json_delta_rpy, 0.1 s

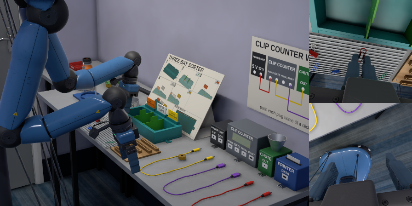R 302 -236 139, 21 0 -98, 0 -100 0, 94. L 459 324 93, -17 -3 -98, 20 -98 0, 10. Base. Camera -109 -1547 851, 33 88 -35, 94 -35 0

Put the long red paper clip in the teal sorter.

{"left": {"position": {"x": 21.6, "y": -13.5, "z": 2.6}, "rotation": {"roll": -0.2, "pitch": 0.3, "yaw": 0.0}}}
